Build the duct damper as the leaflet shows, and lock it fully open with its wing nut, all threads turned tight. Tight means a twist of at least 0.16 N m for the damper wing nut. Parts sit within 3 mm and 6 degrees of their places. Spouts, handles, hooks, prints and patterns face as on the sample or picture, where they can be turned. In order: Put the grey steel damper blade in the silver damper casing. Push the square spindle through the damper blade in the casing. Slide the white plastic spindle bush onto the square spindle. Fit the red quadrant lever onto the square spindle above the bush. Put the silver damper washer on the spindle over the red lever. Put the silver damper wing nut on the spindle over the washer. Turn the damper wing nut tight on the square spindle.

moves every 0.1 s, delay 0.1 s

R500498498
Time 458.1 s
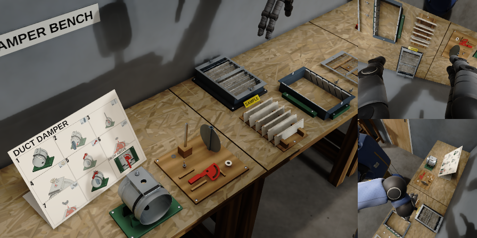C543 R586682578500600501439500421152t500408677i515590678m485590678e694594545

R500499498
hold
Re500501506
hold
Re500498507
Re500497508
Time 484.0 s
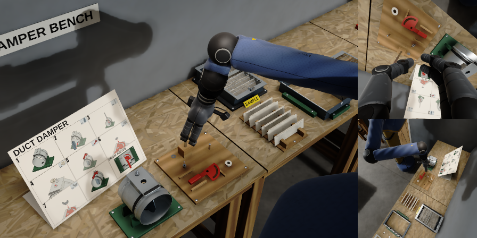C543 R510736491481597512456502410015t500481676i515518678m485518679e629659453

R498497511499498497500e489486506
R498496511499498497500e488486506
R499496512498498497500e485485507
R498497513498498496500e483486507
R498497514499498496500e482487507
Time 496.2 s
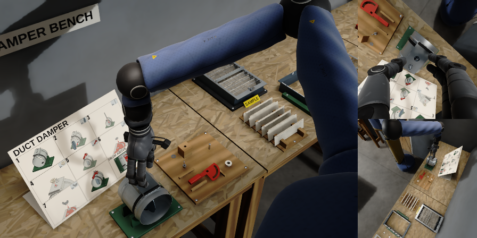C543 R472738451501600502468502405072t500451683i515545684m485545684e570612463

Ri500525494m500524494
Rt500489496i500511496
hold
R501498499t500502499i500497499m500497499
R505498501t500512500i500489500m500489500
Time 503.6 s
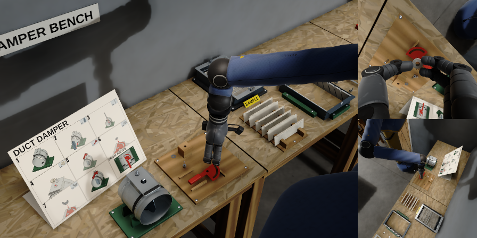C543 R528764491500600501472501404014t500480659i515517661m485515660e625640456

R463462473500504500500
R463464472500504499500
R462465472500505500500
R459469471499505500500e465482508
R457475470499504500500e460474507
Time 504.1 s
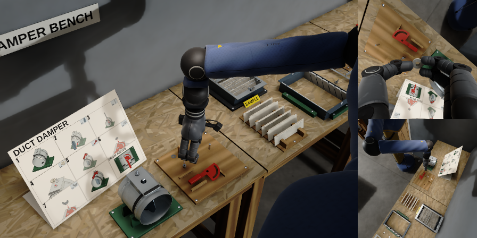C543 R508746477499600501464501407014t500480659i515517661m485515660e613634460

R454481468499504500500e456478507
R454487467500504500500e452478505
R454492467500504500500e449480504
R454497467500504500500e450489503
R458501468499504500500e454498502
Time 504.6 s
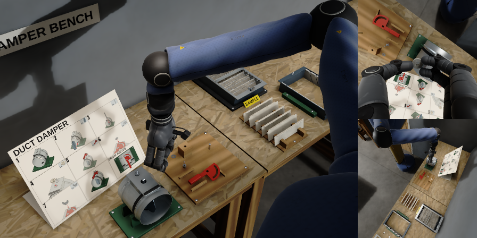C543 R484739461500600501458501409014t500480659i515517661m485515660e589621464

R463505472499503500500
R477509482500502501500
R491511492
R500507498i500494497m500496499
R501501499
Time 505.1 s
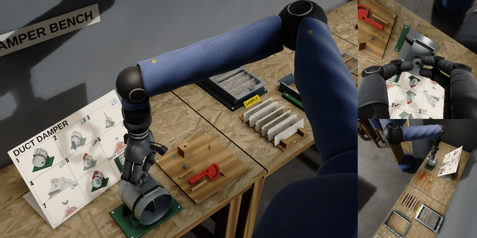C543 R471743452500600501454500411014t500480659i515517661m485515660e572621464

hold
hold
hold
R500500499
R501501499500500502500
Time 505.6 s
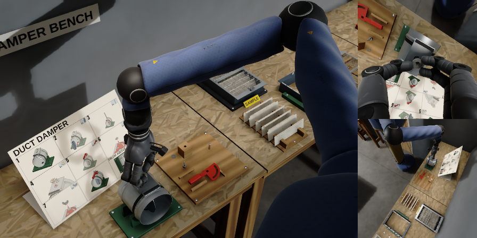C543 R470744452499600501454500411014t500480659i515517661m485515661e572622464

R501502499499500503500
R501503499499500503500
R500506499
R500508498
R499506498
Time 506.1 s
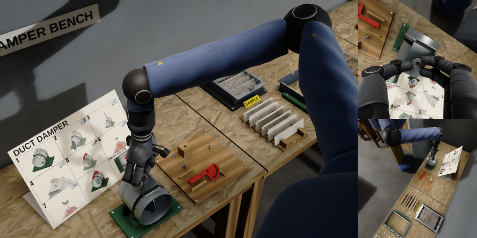C543 R471746453496600499454498411014t500480659i515517661m485515661e574624465

R500504499
hold
hold
hold
Rt500503499i500497498m500498499
Rt500499500i500499500m500499500
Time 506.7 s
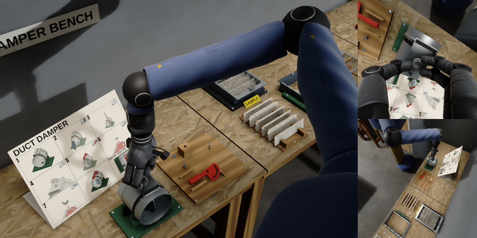C543 R471748453496600499454498411014t500480659i515517661m485515661e574625465

Rt500498500i500502500m500502500
Rt500497500i500503500m500503500
Ri500504500m500504500
Rm500505500
Rt500500499
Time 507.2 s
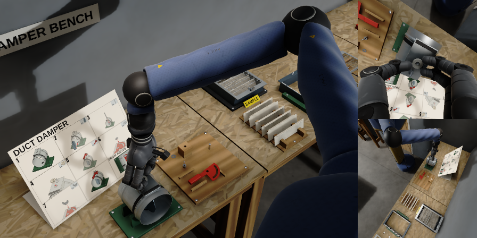C543 R471748453496600499454498411019t500477659i515520661m485518661e574625465

Rt500501500
R500498498t500501500
R500496498501500499500m500500499
R501494498501500498500
R500493499500500497500
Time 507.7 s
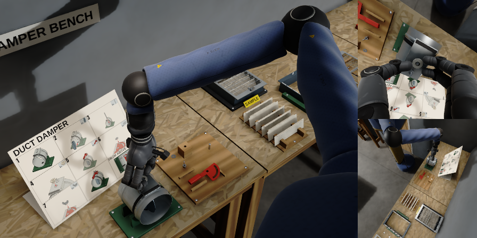C543 R471748453497600500454499411021t500478659i515521661m485521660e574625465

R500494499500500497500
hold
hold
hold
Rt500505500i500494499m500495500
hold
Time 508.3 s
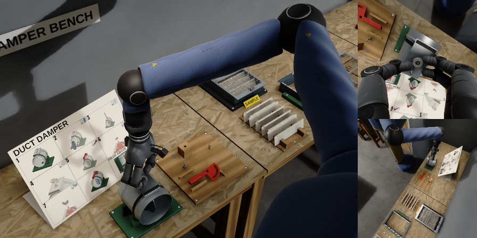C543 R471746453500600500454500411020t500478659i515521661m485521660e571624465

hold
Rt500504500i500496500m500495500
Rt500499500i500500501m500500501
Rt500501499i500499500m500499500
Rt500502500i500499500m500498500
Rt500501499m500498499
Rt500503499i500497499m500497499
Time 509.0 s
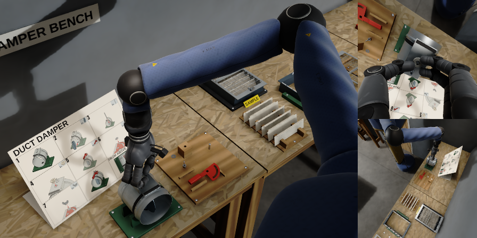C543 R471746453500600500454500411007t500484659i515514660m485514660e571623465

Rt500501500i500499500m500499500
R500500498t500502499i500498499m500498499
R500501498t500500501i500500501m500500501
R501504498
R501506499e498501500
R500508499e497502500
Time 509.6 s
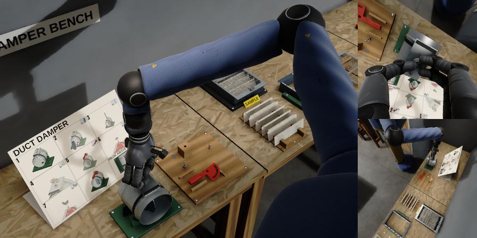C543 R471748453500600500454500411005t500486658i515513660m485513660e571624465

R500508498i500501500m500501500
R501510498
R501509499m500502501
R500506499
Rt500499502i500502502
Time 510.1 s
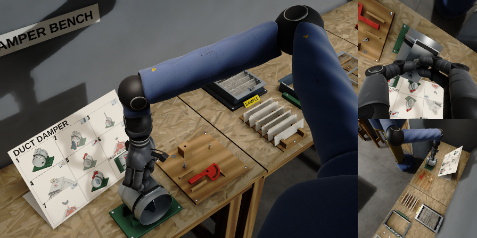C543 R471751453500600500454500411004t500486657i515512659m485512659e570625465

hold
Rm500502502
Rt500498503m500502503
R500502499t500488503i500513503m500513503
R500497499t500481504i500518502m500518502
R504488501500498500500t500479504i500520502m500521502
R511477505500495500500t500488501m500510500
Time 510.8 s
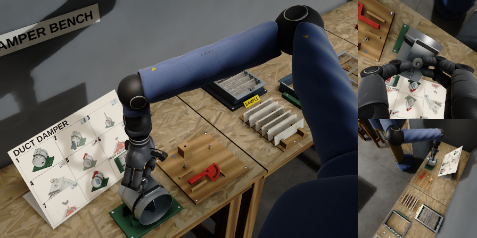C543 R471750453500600500454500411027t500474660i515524661m485524661e570625465

R522473513501489500500t500500498i500501499m500500499
R534480522501481499500t500505498i500496499m500495499e534493499
R542489529501476498500i500494499e536495498
R544495532500475498500t500503500e537498497
R542502531500474498500
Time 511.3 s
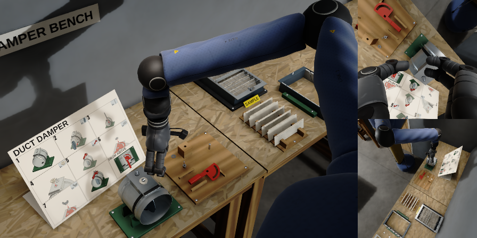C543 R486741464501600501483501402033t500471659i515527660m485527660e585621464

R541510529501472498500
R538521527501471497500
R534531523501471497500
R528538519501473498500e511512499
R525542517501474498500
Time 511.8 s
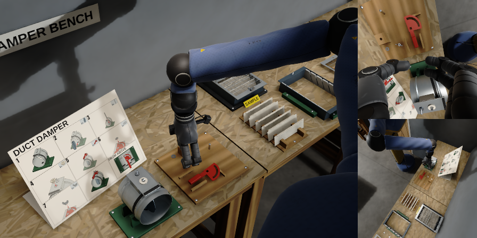C543 R506752479504600502533501406032t500472659i515526660m485526660e601625462

R520543513501477498500e504519501
R515541509501482499500e504528502
R509534505501489500500e505531501
R505525502501495500500
R503516499
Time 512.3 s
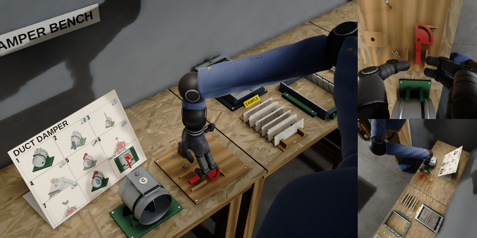C543 R515773485505600504561500420032t500472659i515526660m485526660e603634463

R499501499
hold
hold
hold
R500503499
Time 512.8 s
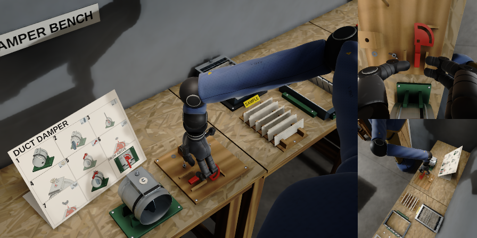C543 R515775485505600505561501421032t500472659i515526660m485526660e603638463

R500509498
R500515498
R500518498501499500500
R500516498
R500513498
